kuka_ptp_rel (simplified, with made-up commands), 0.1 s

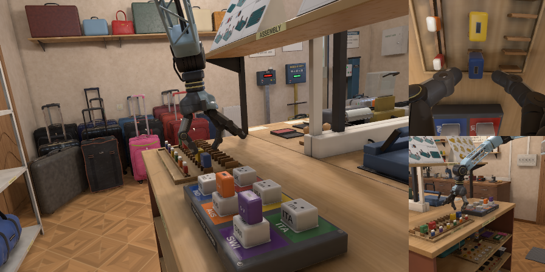R joints 50 89 55 95 83 -53 -113, 718 -130 97, 6 -2 -100, 94 -33 6, 45, tips 0 -35 176, 30 125 157, 0 33 178, -30 124 157. Torso joints 881. Camera 247 -771 304, 58 78 -21, 79 -61 -9

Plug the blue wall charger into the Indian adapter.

PTP_REL {A1 -0.20, A2 0.50, A3 -0.38, A4 -0.52, A5 -0.31, A6 0.38, A7 -0.01}
GRIP(35.2)
